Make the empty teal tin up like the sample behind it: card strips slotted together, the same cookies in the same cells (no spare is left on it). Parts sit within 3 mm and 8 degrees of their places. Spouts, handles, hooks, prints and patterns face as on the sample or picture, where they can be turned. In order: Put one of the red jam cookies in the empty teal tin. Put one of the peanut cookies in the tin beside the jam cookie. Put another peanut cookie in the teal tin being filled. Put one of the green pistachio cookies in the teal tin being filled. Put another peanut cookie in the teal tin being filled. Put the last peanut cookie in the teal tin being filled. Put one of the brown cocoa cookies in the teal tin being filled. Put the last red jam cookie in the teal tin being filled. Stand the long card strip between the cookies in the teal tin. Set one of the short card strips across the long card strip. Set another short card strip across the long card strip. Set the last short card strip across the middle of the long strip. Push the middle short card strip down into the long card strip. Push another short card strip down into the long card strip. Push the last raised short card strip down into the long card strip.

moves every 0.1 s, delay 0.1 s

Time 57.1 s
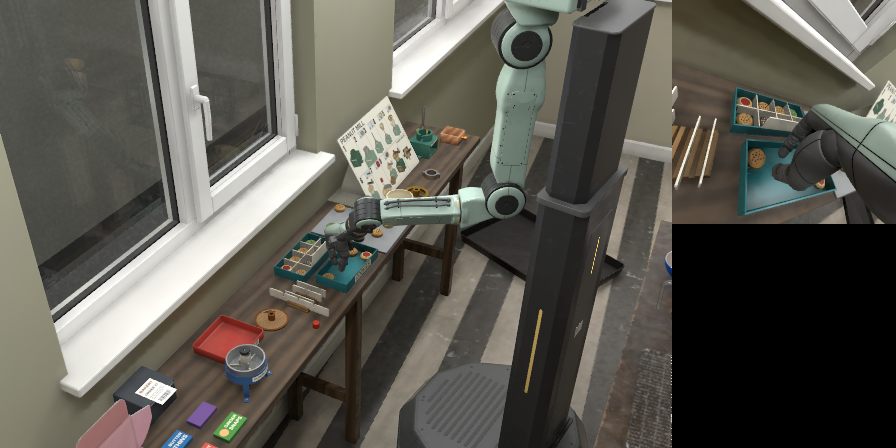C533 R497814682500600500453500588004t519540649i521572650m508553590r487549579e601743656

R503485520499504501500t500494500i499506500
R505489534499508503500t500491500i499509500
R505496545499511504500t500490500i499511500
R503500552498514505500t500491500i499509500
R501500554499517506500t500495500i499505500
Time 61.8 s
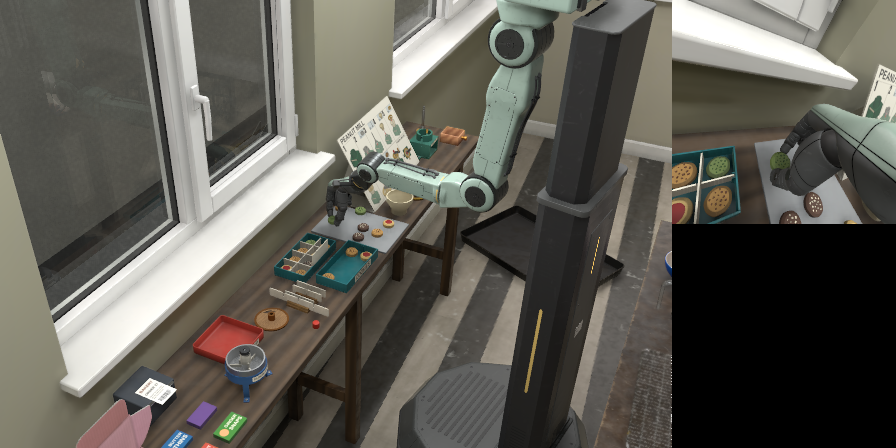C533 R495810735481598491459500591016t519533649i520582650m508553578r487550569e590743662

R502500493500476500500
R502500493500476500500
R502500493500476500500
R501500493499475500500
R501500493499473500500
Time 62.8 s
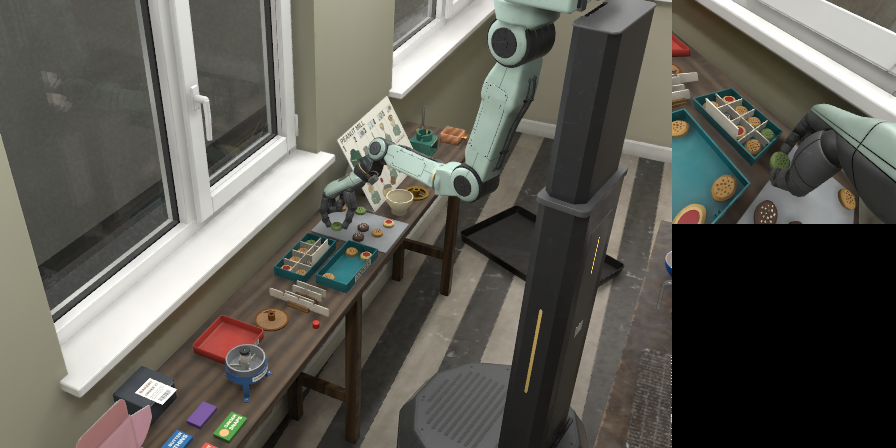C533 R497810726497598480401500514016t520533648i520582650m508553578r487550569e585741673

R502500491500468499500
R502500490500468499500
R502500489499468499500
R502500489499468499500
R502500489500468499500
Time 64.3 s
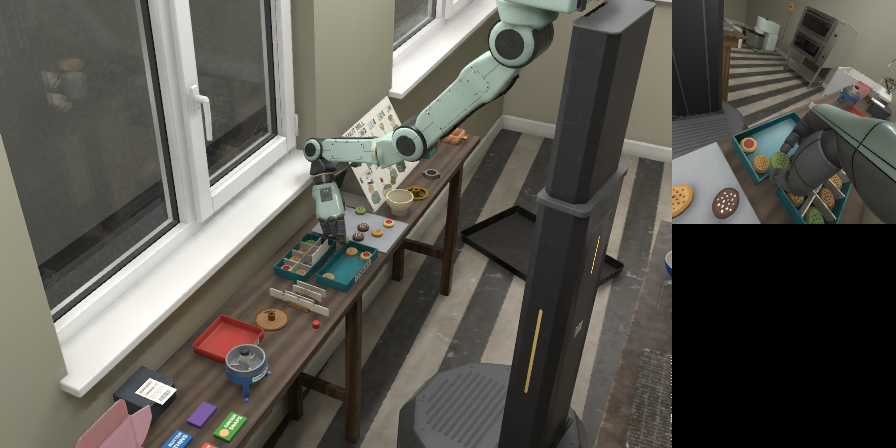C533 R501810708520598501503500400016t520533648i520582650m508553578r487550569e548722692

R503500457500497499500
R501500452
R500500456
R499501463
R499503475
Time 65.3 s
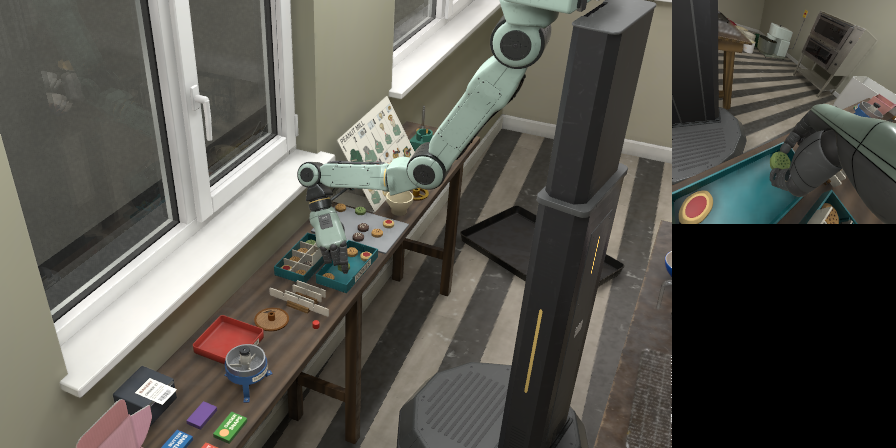C533 R501811678521598503511500401016t520532648i520582650m508553578r487550569e556732674

hold
hold
R500505501
R500511502
R500515502
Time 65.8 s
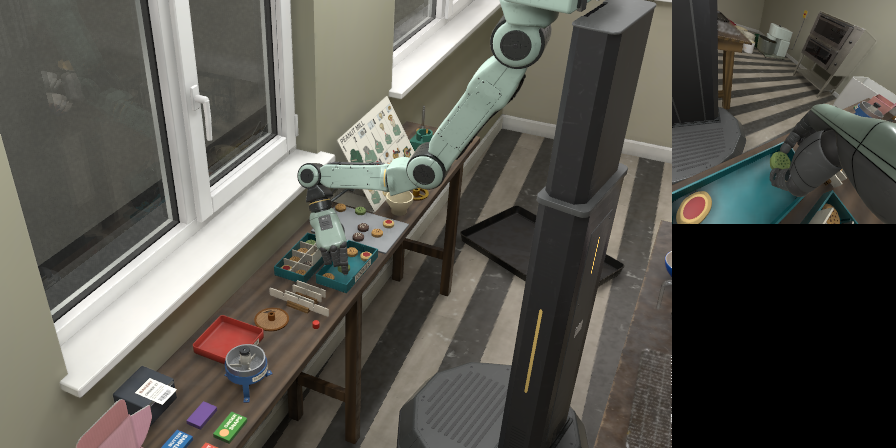C533 R501813677521598502511500401016t520532648i520582650m508553578r487550569e556732674

R499515501
R499512500
R500508500
R500504500
R500502500
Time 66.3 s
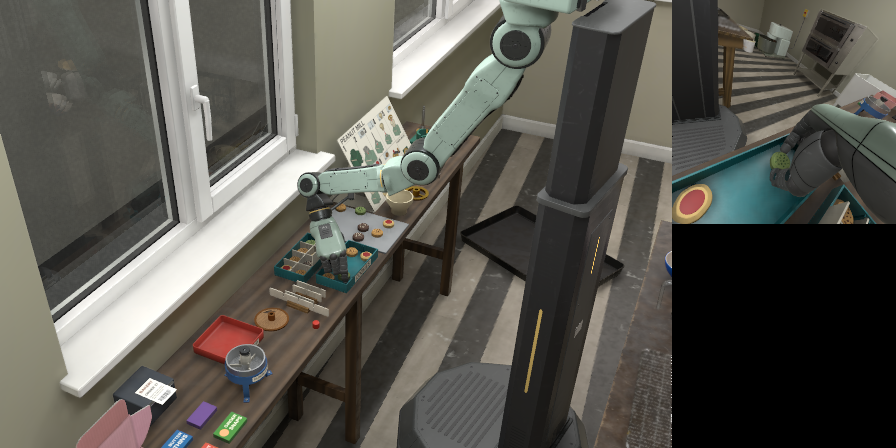C533 R501820678522598502511500401016t520532648i520582650m508553578r487550569e552730676

hold
hold
hold
R500500500t500503500i500497500
Rt501500500i500499500
Rt500499500i500501500
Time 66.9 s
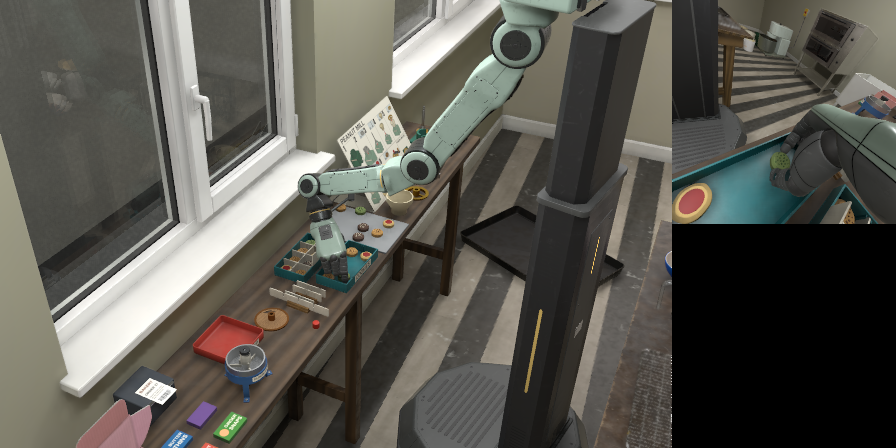C533 R501820678521598502511500401017t520532649i520582650m508553578r487550569e552730676

hold
Rt500499500i500501500
Ri500501500
Rt500498500i500503500
Rt500497500i500502500m500500501r500500501
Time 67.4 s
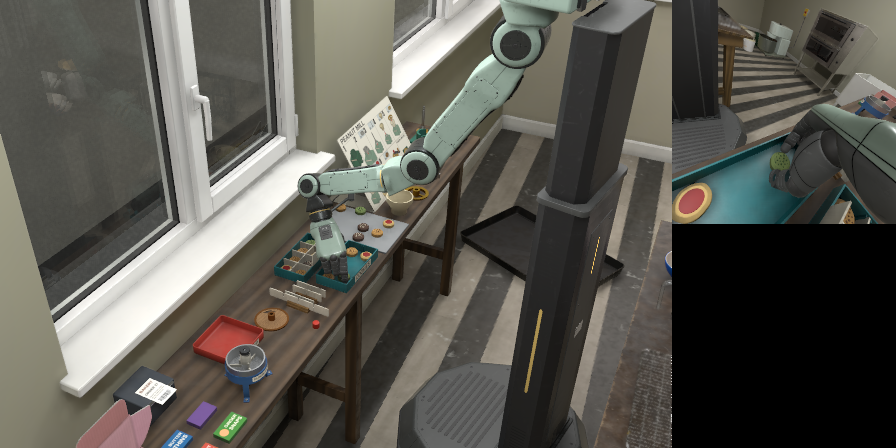C533 R501820678521598502511500401020t520530649i520585650m508553578r487550569e552730676

Rt500496500m500499506r500499505
Rm500500507r500498507
R500496500t499498500m499500507r500498507
R500490500m499500505r500499506
R500488500i499501500m500500503
R501489500m500500503
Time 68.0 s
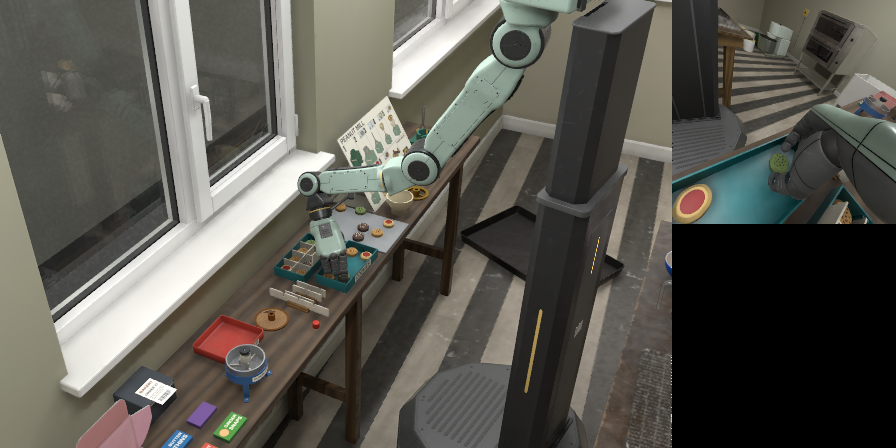C533 R500818678521598502511500401024t520526649i520586650m508552587r487548577e553730675

R501492500
R500495500
hold
hold
R500499500
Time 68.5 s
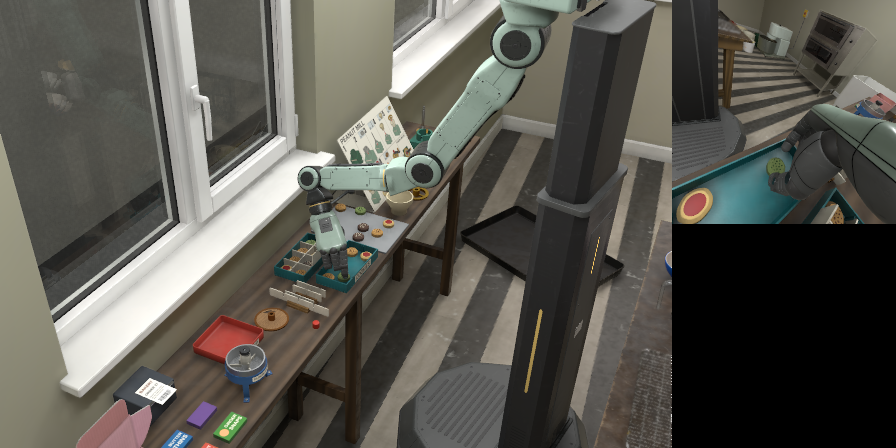C533 R501814678521598502511500401025t519526649i519587650m508552589r487548579e555732675

hold
hold
hold
R500500502500507499500t500504500i500496500
R500500503500515498500t500507500i501493500
R500500505500522498500t500510500i501490500
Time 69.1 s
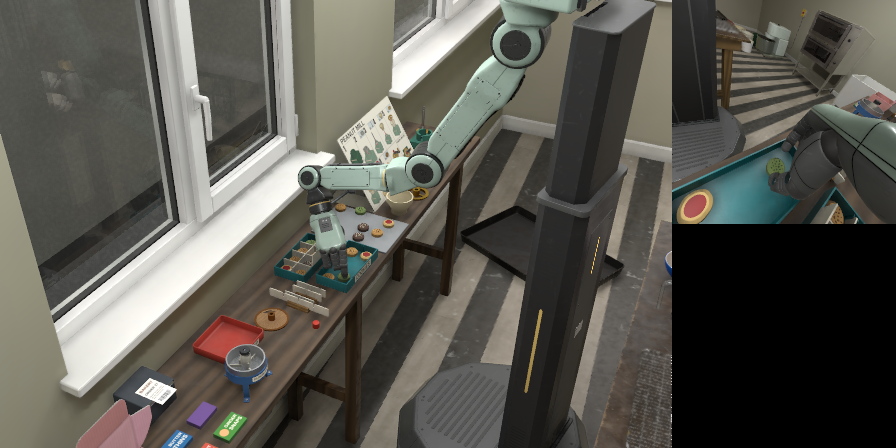C533 R501814678522598502507500400024t519527649i519587650m508552589r487548579e555732675

R500500506500527498500t500511500i501489500
R501501506499530498500t500504500i500494500
R501501506499532497500t501504499i501495499m500500499
R501500506499532497500t500499500i500498500m500500501
R501500505499532498500t500503500i501496500m500500501
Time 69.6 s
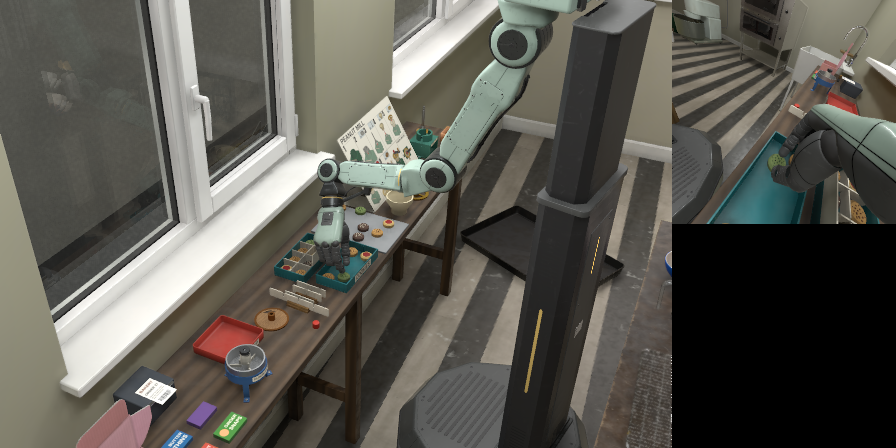C533 R501814681524596488456500410006t520538648i521574650m508552589r487548579e567736675

R502501505498532498500
R502501505498532499500i500497499m500500499
R502501505498532499500t501508498i501492498m500500497r500501498
R502501505498532499500t500499500i500501500m500500499r500500501
R502501505498532499500t500504499i500497499r500500499
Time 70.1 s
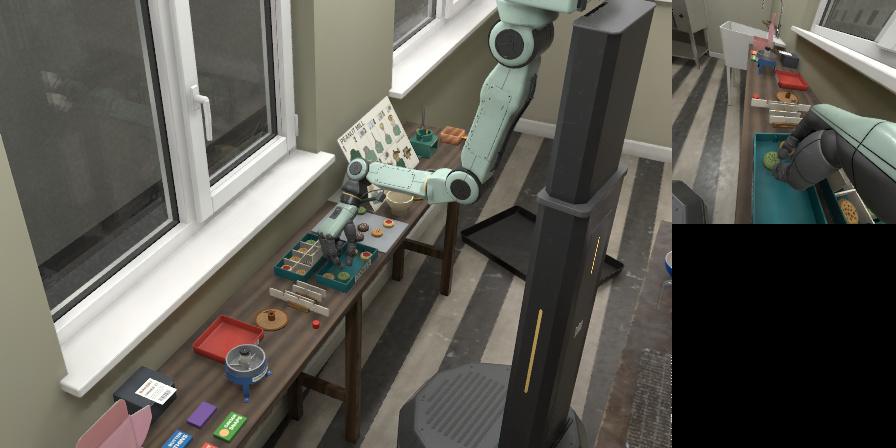C533 R501814683516595471412500452000t520542648i522568649m508552589r487548579e583741668

R502502505498531499500t499497501i499504501m500500502r500500501
R502503504498527500500t500501500i500499500m500500501
R502504503498523501500t500506498i501494498m500500497r500500498
R502507503499515500500t500499501i500502501m500501500r500500501
R502511502500508500500m500500501
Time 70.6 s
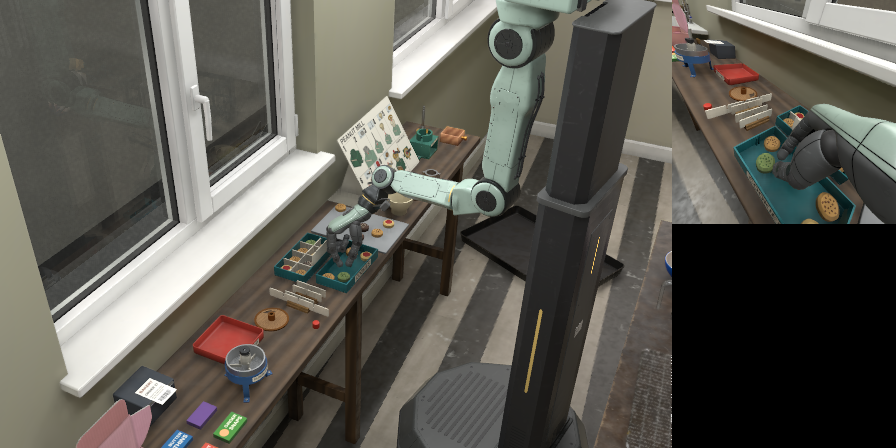C533 R501815685498593463400500505000t520545648i522566649m508552589r487549579e597743657

R500512501
R500510499
R500505495
R500501491
R499500488
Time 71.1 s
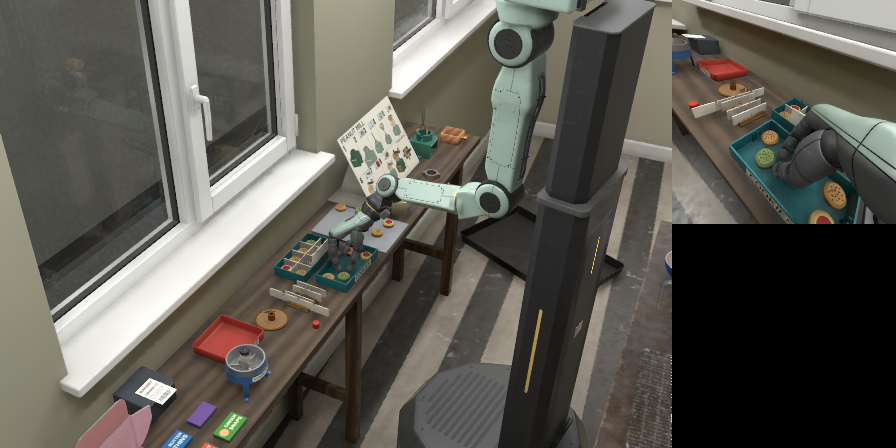C533 R502820685496593463401500512000t520542649i522570650m508552590r487549580e599743656

R499500488
R499500490
R499500491
R500500493
R500500495
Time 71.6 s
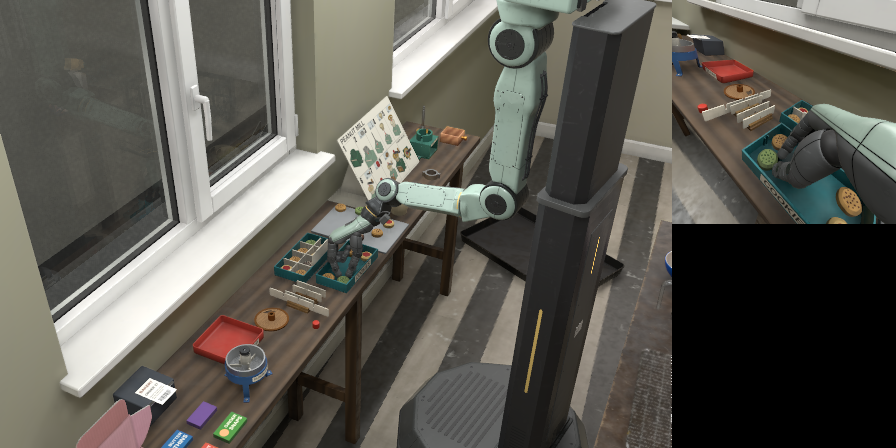C533 R501820679496593463401500512000t520542649i522570650m508552590r487549580e601743654

R500500497
R500500498
R500500498
hold
hold
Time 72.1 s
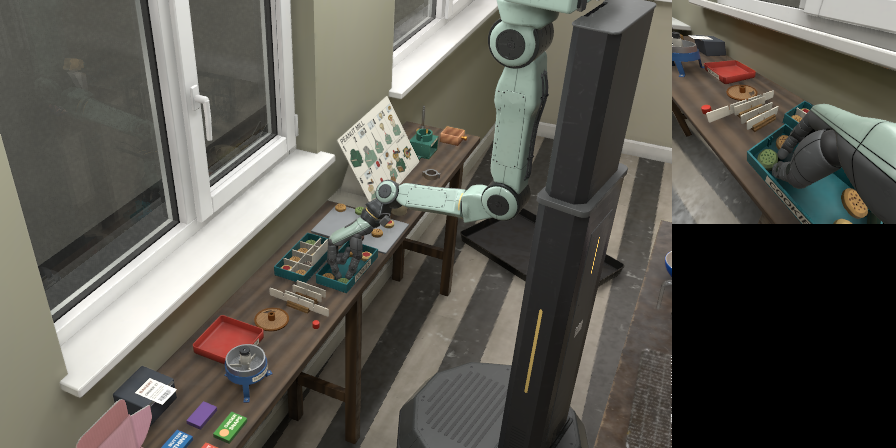C533 R501820677496593463401500512000t520542649i522570650m508552590r487549580e602743653

hold
R500496503t500498500i499502500
R500492507
R500486507
R500484505i500501500
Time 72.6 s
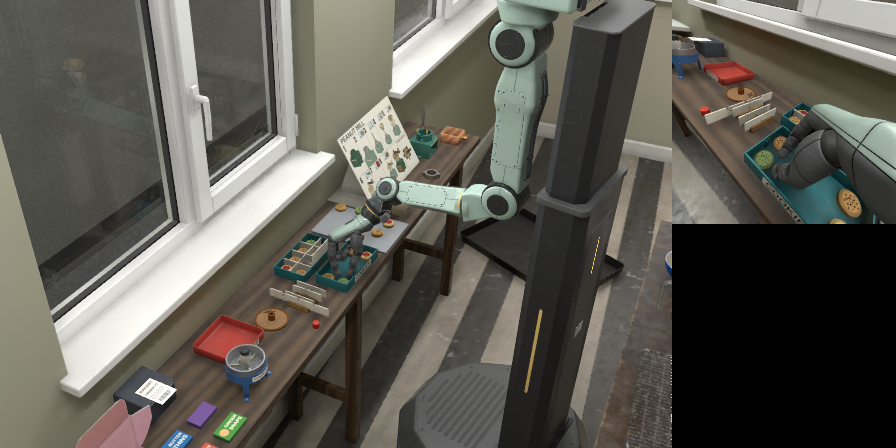C533 R501818679495593463401500512003t519540649i521572650m508552590r487549580e602743653

R500489503
hold
hold
hold
R504492506501498500500t500497500i500503500
R508485514503496500500t500494500i499506500
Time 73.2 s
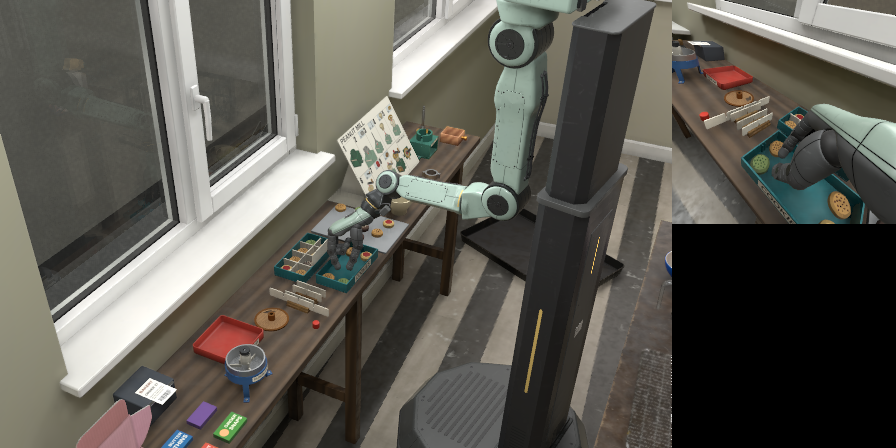C533 R501814680496593463401500512003t519540649i521572650m508552590r487549580e602743653

R512489523507491500500t500491500i499509500
R515496529511485500500t500489500i498510500
R517499533514481500500t500491500i499509500
R519499536516479501500i499505500
R520499536517477503500
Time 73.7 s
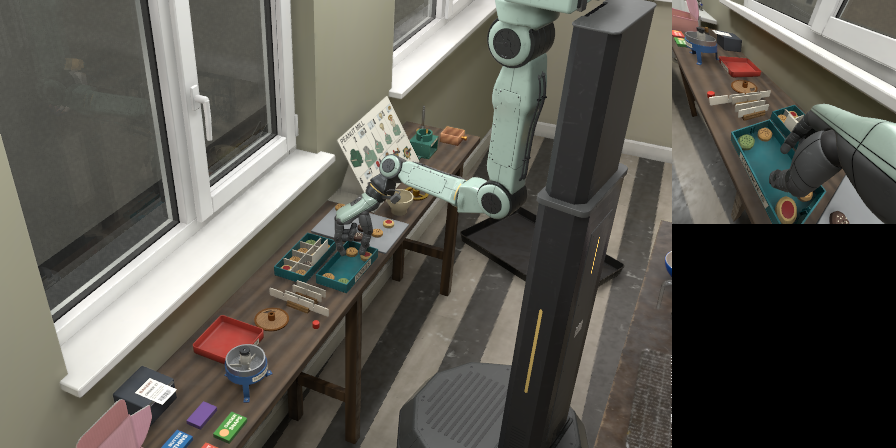C533 R509810693501597478400499491021t519528649i520584650m508552590r487549580e599743655

R521500534517476505500
R521501535516476506500
R521501536516477507500
R522501536515478508500
R522501535512479508500
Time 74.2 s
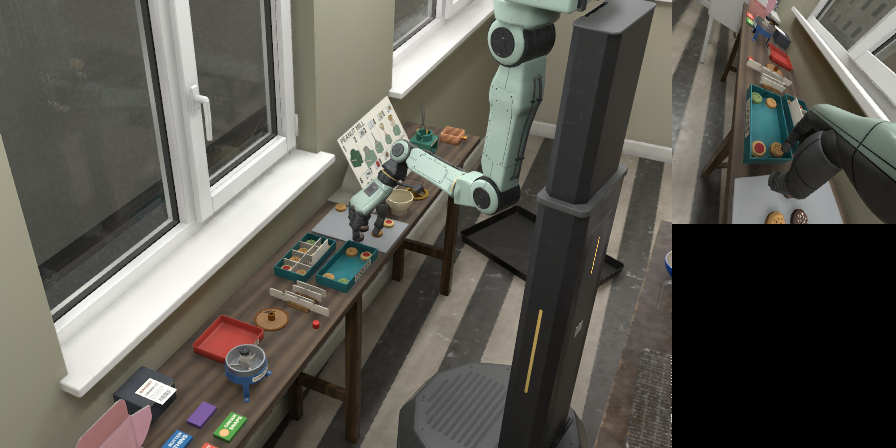C533 R520810714494599509414499449024t519526649i520586650m508552590r487549580e596743659

R519503531509483507500
R515506525507488505500
R508508515504494503500
R503508507502498501500
R501505502
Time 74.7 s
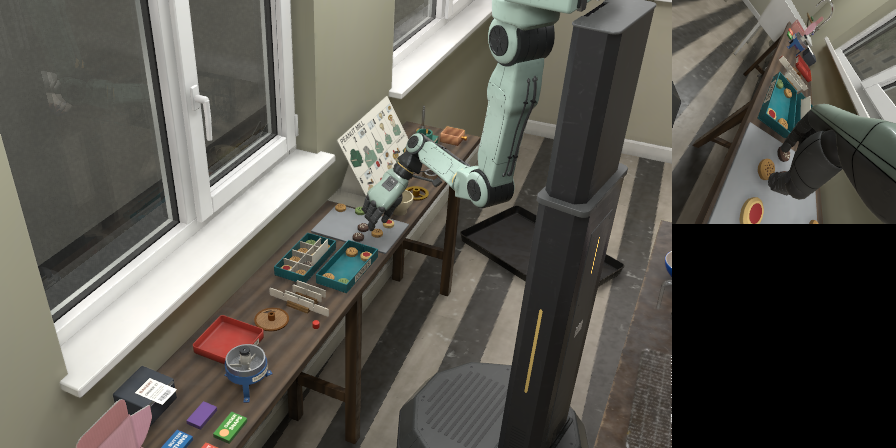C533 R529812729478595520431499428024t519526649i520586650m508552590r487549580e594743666

R501503501
hold
R500501501500499500500
R500500500
hold
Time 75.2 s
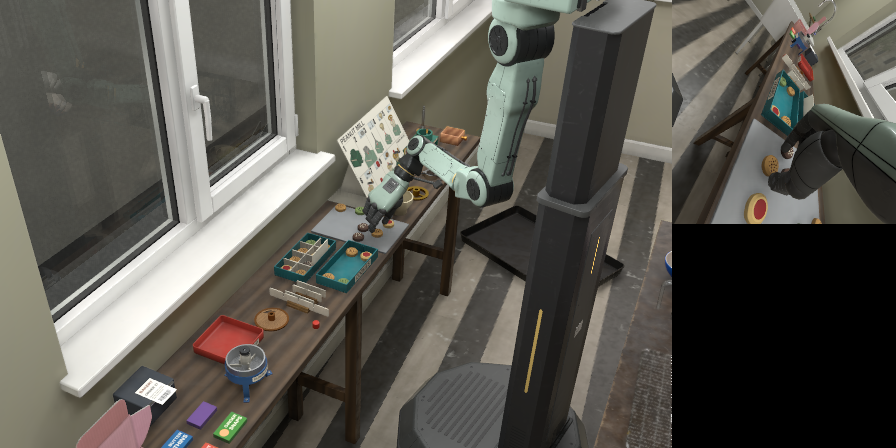C533 R529814730477595521432500427024t519526649i520586650m508552590r487549580e594743667

hold
hold
R500507500
R500514500500501500500
R500514500
R500511500
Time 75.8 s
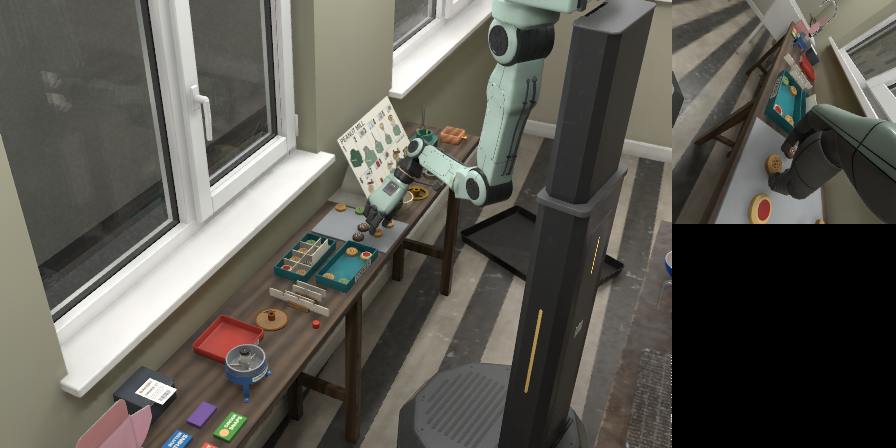C533 R529817730477595521431500427024t519526649i520586650m508552590r487549580e594743667

R500507500
hold
hold
Rt500504500i500497500
Rt500507500i500494500
Ri501494500
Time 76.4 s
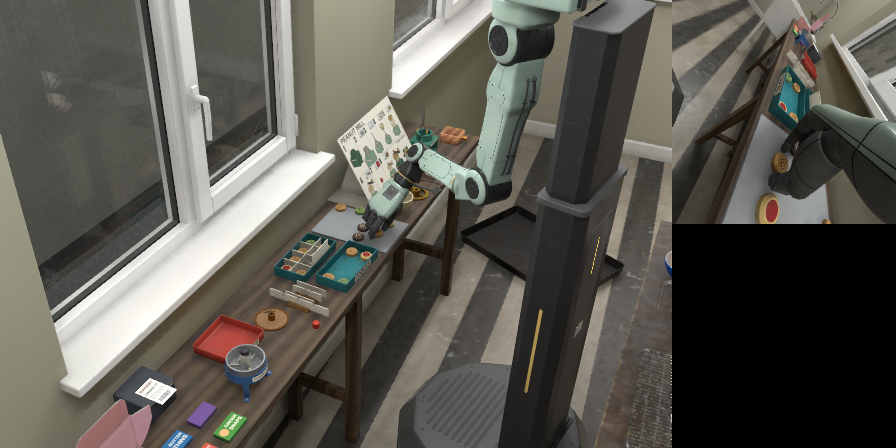C533 R529820730477595521431500427024t519526649i520586650m508552590r487549580e593742668

Rt501506500i501493500
Rt500501499i500497499
Rt501504499i501494499m500500499r500500499
R501500500t501507498i501492498m500499496r500500496
R501492500
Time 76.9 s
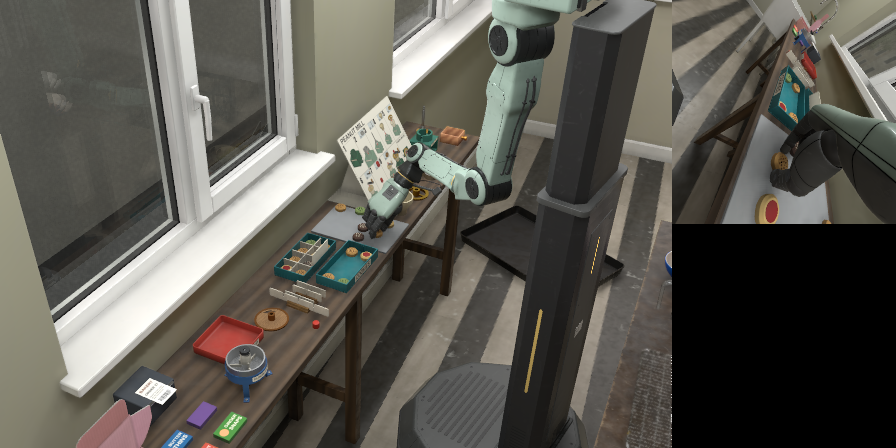C533 R529819730477595521431499427016t519532649i520581650m508552589r487549579e593742668

R499484499t501506499i501494499m500500496r500500496
R497481498500505500500t500504499i500496499m500500496r500500497
R494482496500510500500r500501497
R489486493500516500500m500501498
R484492489500522500500
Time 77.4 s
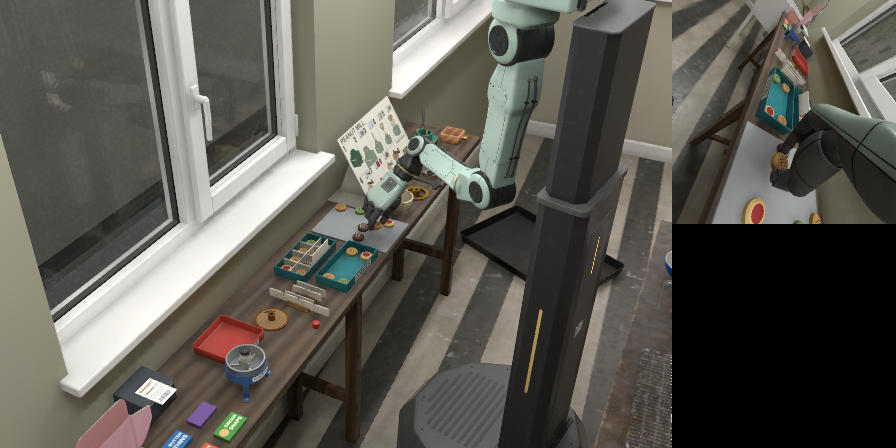C533 R527811729480595523424500435016t519531649i520581650m508552583r487549573e595743664

R482496488501526500500
R482498488501528500500t501505499
R484499489500526501500t501506499i501495499m500500499
R487500491500523501500t501507499i501494499r500500499
R488501492501522501500i501493499m500500498r500501498
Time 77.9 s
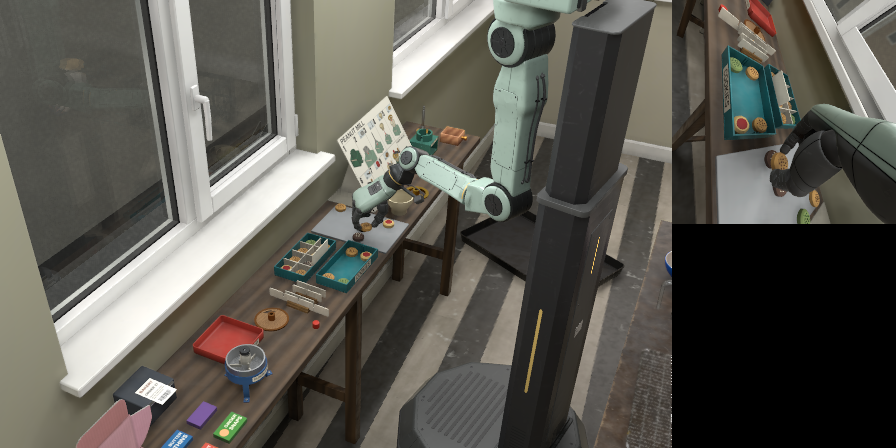C533 R519810723494595529402501478016t519532648i520581650m508553582r487550573e602743651

R490501492501520501500m500500497r500501497
R491500491500518501500
R492500491500517500500
R493499492500517500500
R494500492500518501500
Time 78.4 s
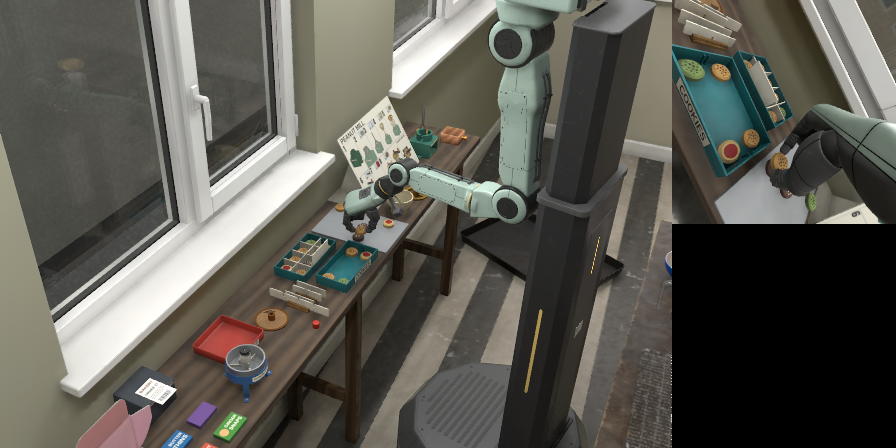C533 R514810719505595530401501514016t519532649i520580650m508553579r487551570e608743648

R494500491500518500500
R494500491500517500500
R495500491500518500500
R496500490500519500500
R495500490501519500500
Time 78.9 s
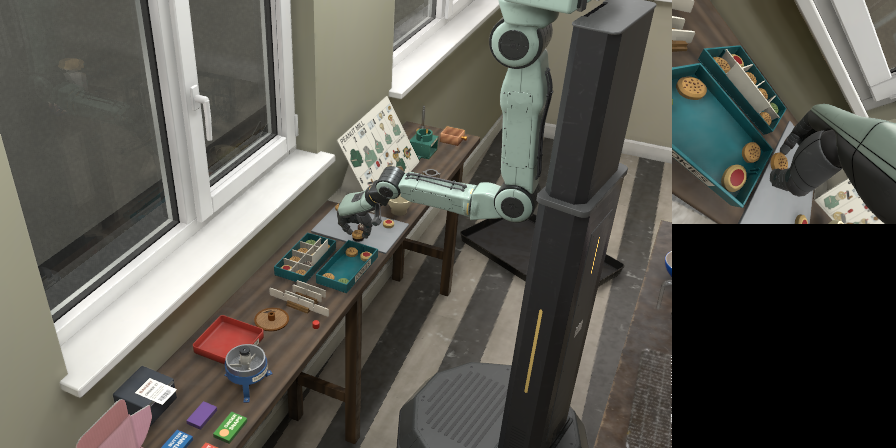C533 R512810714515595527412501547016t519532649i520580650m508553579r487551570e609743651

R496500489500521500500
R497500487500524500500
R497499486500526500500
R498500484500528500500
R499500482500531500500
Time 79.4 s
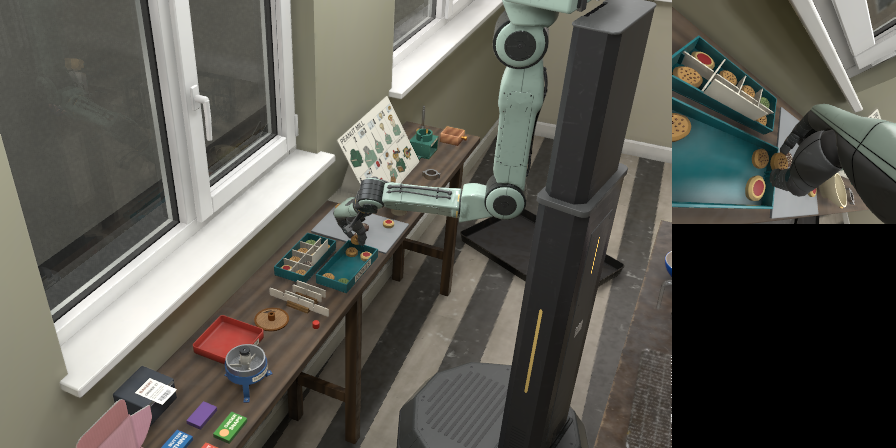C533 R510810707525595518440500580016t519532649i520580650m508553579r487551570e602743655

R500500480499532500500
R500500479499531499500
R501501480499527499500
R501502482499523499500
R501504487499516499500
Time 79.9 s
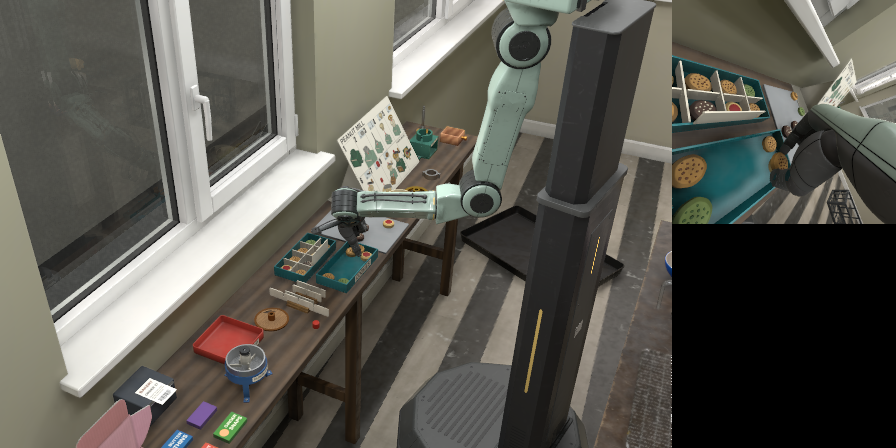C533 R510810695530595503492499600016t519532649i520580650m508553579r487551570e586743657

R500505492499509499500
R501504496499504499500
R500502498499502500500t501506499i501495499
R500501499t501504499i500496499m500500501r500500501
Rm500500502r500499502
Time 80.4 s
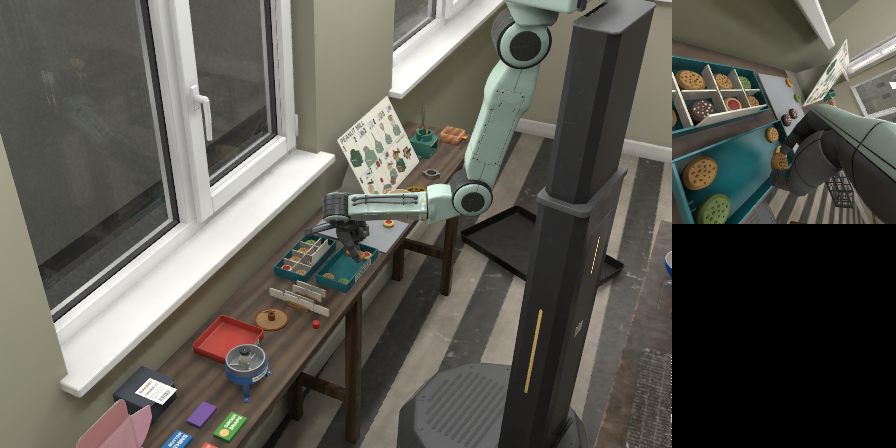C533 R511812692531595499505500600016t519532649i520580650m508553579r487551570e580742657

Rm500500503
Rt500505499r500499502
hold
hold
R501506500
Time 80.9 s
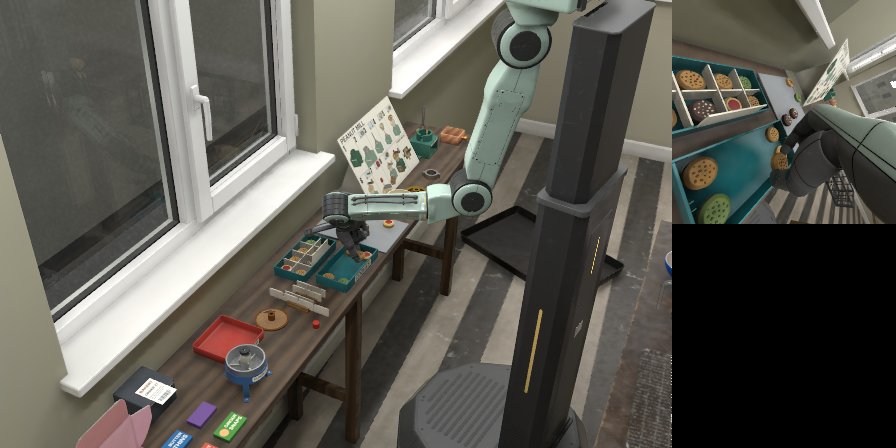C533 R511812692531595498505500600016t520532649i520581650m508553581r487549572e580742657

R501512500500499500500
R500515500
R500515500
R500512500
R500507500
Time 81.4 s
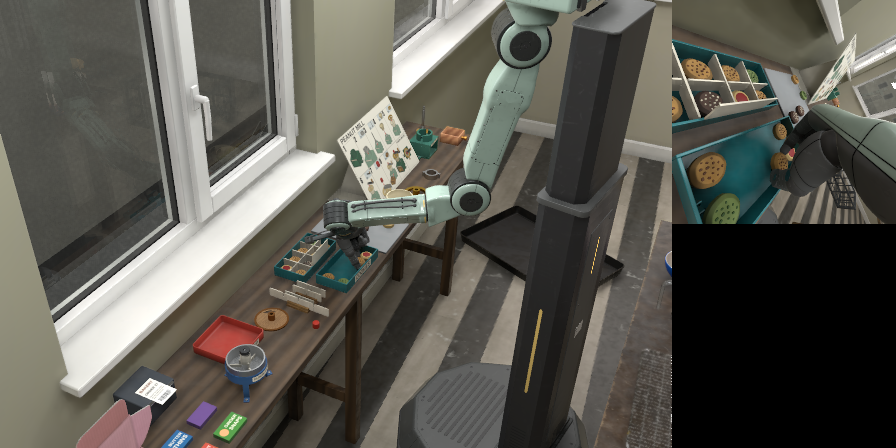C533 R511818692531595499504500600016t519532649i520581650m508553581r487549573e579741657

R500504500
R500502500
R500501500
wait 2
Rt500503499i500497499
Rt500501500i500499500
Rt500499500i500501500
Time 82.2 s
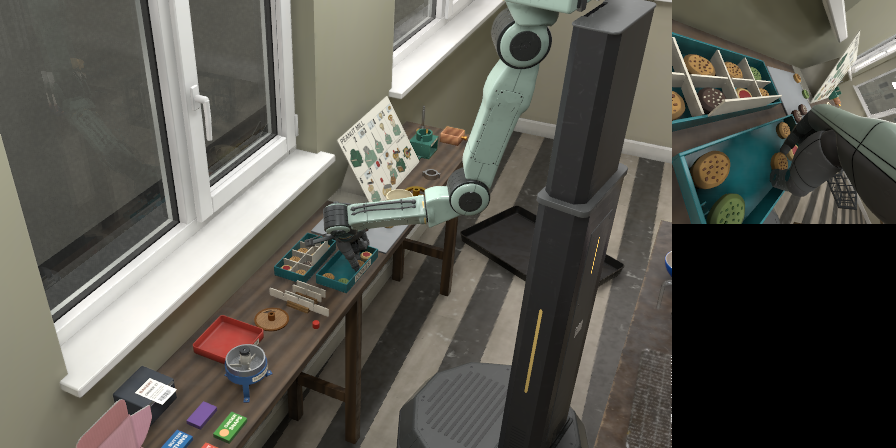C533 R511820692531595499504500600016t519532649i520581650m508553581r487549573e579741657

hold
Rt500499500i500501500
Rt500499500i500501500
Rt500497500i499503500
Rt500495500i499505500m500500502r500500502
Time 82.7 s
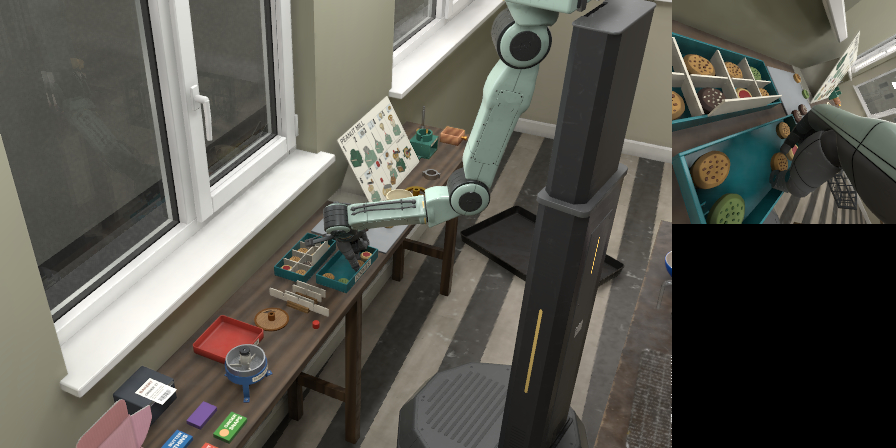C533 R511820692531595499504500600019t519530649i520582650m508553582r487549573e579741657

Rt500496500m500499504r500499504
Ri500502500m500498505r500499505
Rm500499504r500499504
Rr500500503
R500498500m500501502
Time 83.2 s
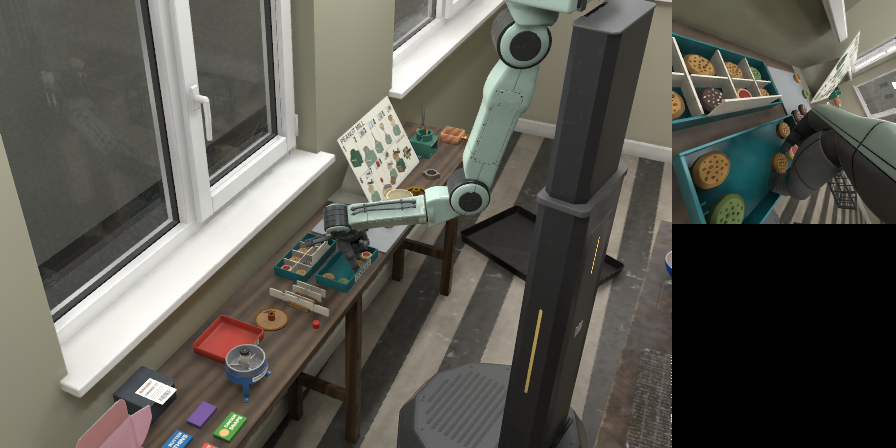C533 R511820692531595499504500600025t519526649i519587650m508551587r487548578e579741657

R500487501
R500475503500499500500m500501502
R498475511500494499500
R497483521500487496500
R495491531501480494500
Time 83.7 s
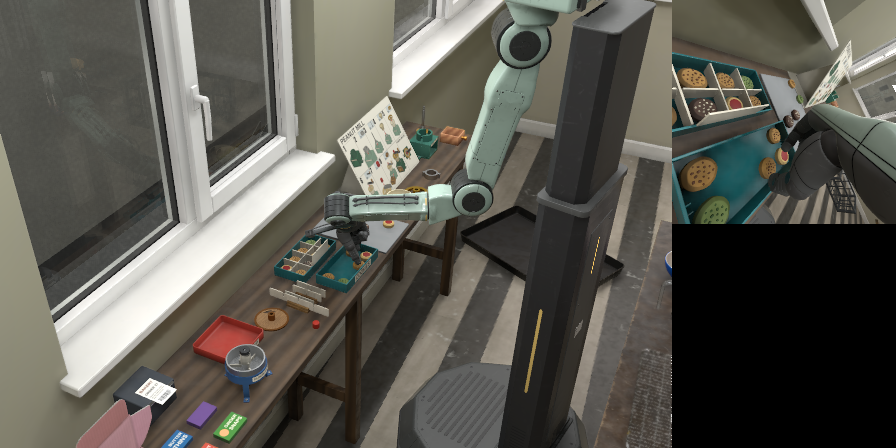C533 R510812694531595500500500600025t519525649i520587650m508552589r487548579e581742657

R493498537502475493500
R493501538503472493500
R494501537504470493500
R495501536505469494500
R496502535505468494500
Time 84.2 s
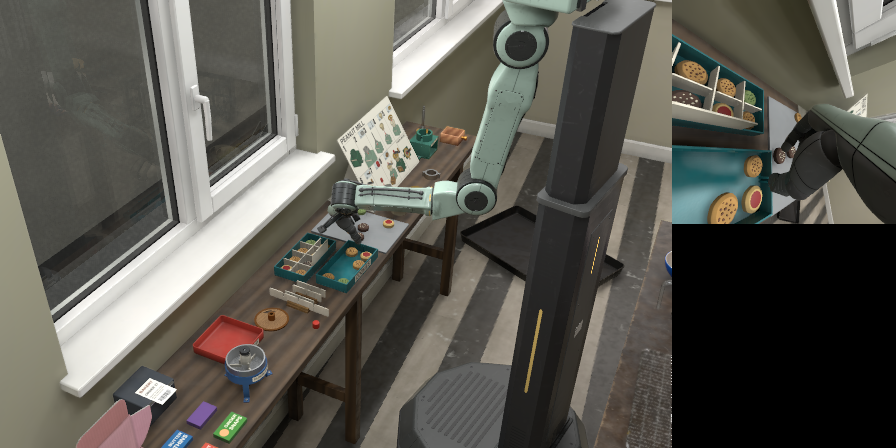C533 R508810714540590519455501589025t519525649i520587650m508552589r487548579e585742659

R497503534506468494500
R497504533507469496500
R498504530507472497500
R498504527507475498500
R498505524506478499500
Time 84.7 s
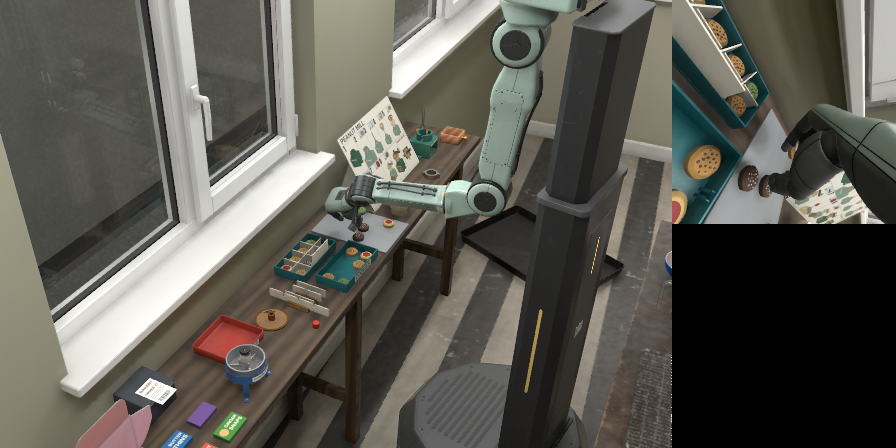C533 R506811734530582549414501551025t519525649i520587650m508552589r487548579e593743658

R499504521505482499500
R499503518504485500500
R499503517503486500500
R499502518504487500500
R498501517504488500500
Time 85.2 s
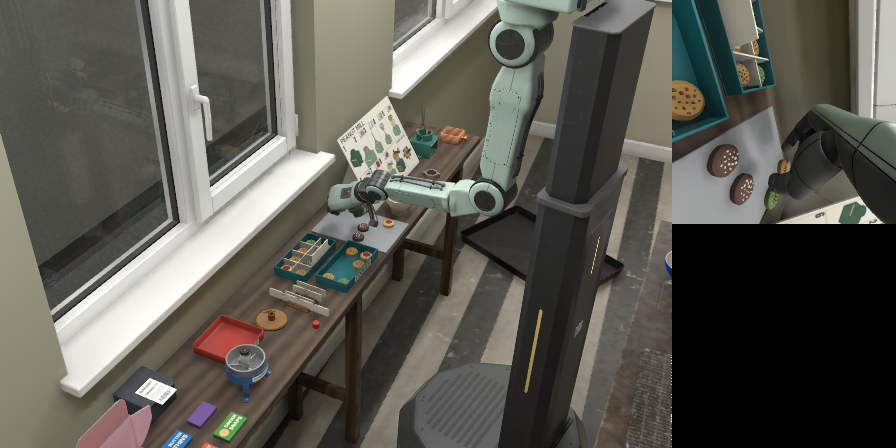C533 R505813746513577563402500519025t519525649i520587650m508552589r487548579e595743659

R498502516503489500500
R498502516502490500500
R499502516503491500500
R498501517503491500500
R496501521502491500500
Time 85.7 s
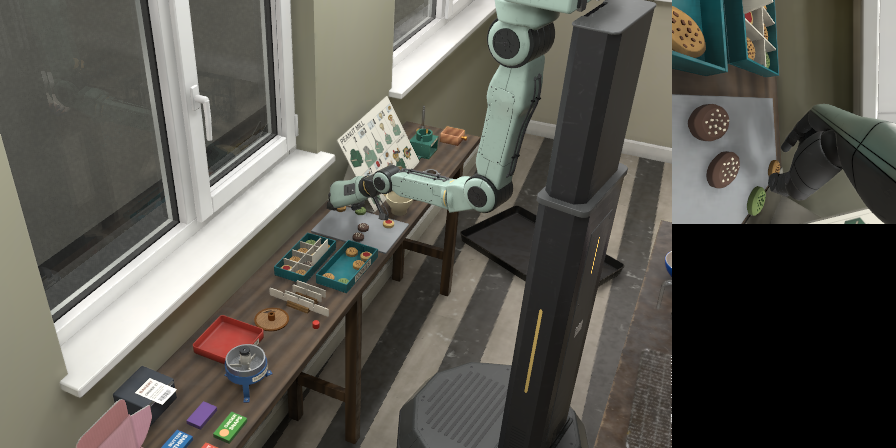C533 R503813755499573568400500499025t519525649i520587650m508552589r487548579e592743662

R495501524502492500500
R495500520
R496500513
R498500507
R499500503
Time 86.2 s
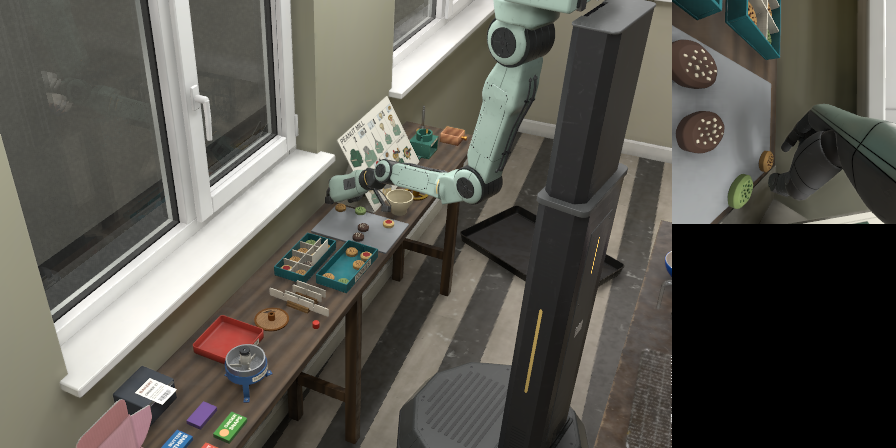C533 R501814766492571570401500489025t519525649i520587650m508552589r487548579e587742670

R500500501
hold
hold
hold
R500507500t500501500i500499499
R500514500
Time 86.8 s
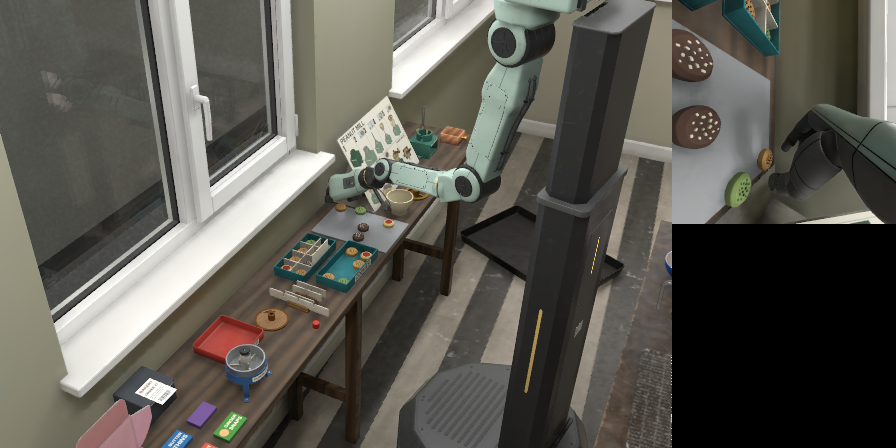C533 R501814767492571570401500489025t519525649i520587650m508552589r487548579e586741671

R500515500i500499500
R500511500
R500506500
hold
hold
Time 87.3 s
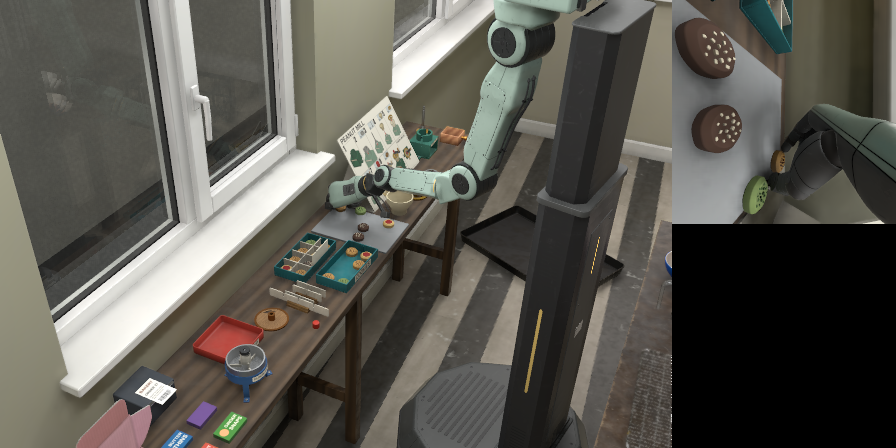C533 R501820767492571570401500489024t519526649i520586650m508552589r487548579e585741673

Rt500501500i500497500
Rt500505500i500494500
hold
Rt500504500i501494500
Rt501500500i500498500
Rt501504499i501495499m500500499r500500499
R501499499t501507498i501493498m500499496r500500496
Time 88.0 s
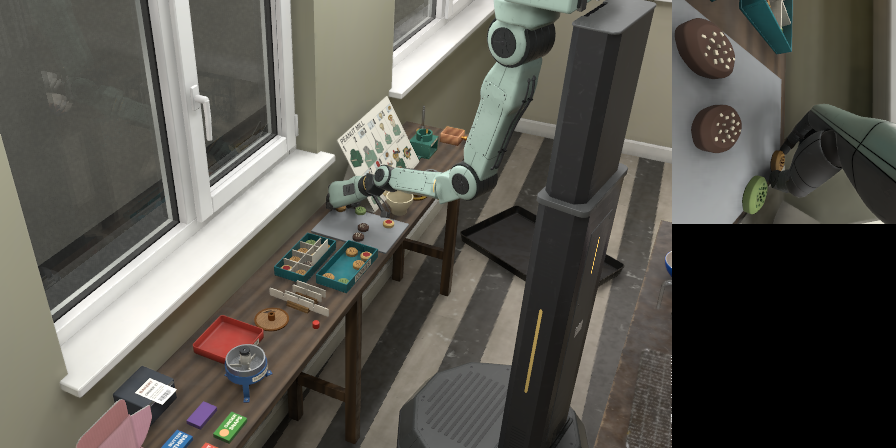C533 R501820767492571570401500489018t519529649i520581651m508552589r487548579e585741673

R501493498
R503486497500499500500t500507499i501493499m500500496r500500496
R510486489500495500500m500500496r500500497
R517489480500490500500m500500496r500500497
R523494474500486500500m500500496r500501497
